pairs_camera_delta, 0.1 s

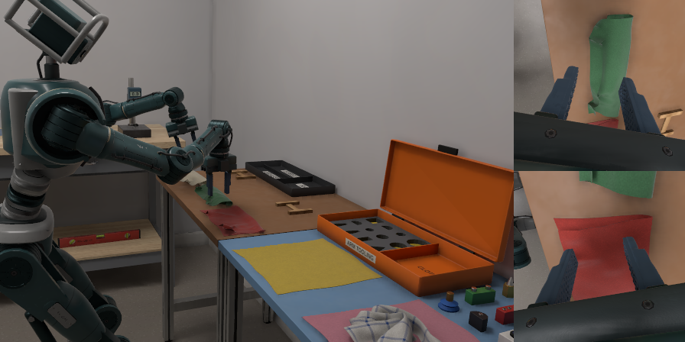R -128 67 1712, -3 97 24, 86 -10 51, 51. L -251 -74 1895, 23 92 31, 96 -27 11, 46. Base. Camera 526, 3 -97 -23

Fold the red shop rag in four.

R: position x=-2 y=+2 z=+5 rotation rx=-0.3 ry=+8.3 rz=+1.9 | L: position x=-1 y=-1 z=+3 rotation rx=-0.5 ry=-1.6 rz=+0.1
